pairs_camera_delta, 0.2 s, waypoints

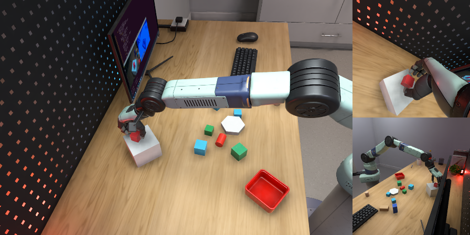R -147 55 884, 9 65 75, -91 -26 33, 46, tips 16 17 124, 21 78 125, 4 79 125, -12 79 122, -27 81 109. Camera 804, -9 -65 -75

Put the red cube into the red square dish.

position x=+1 y=+5 z=+6 rotation rx=+0.1 ry=+0.0 rz=+0.1 grip=+2 thumb thumb_x=-1 thumb_y=-2 thumb_z=+0 index index_x=+0 index_y=+1 index_z=+0 middle middle_x=+0 middle_y=+0 middle_z=+1 ring ring_x=+0 ring_y=+0 ring_z=+0 little little_x=+0 little_y=+0 little_z=+0
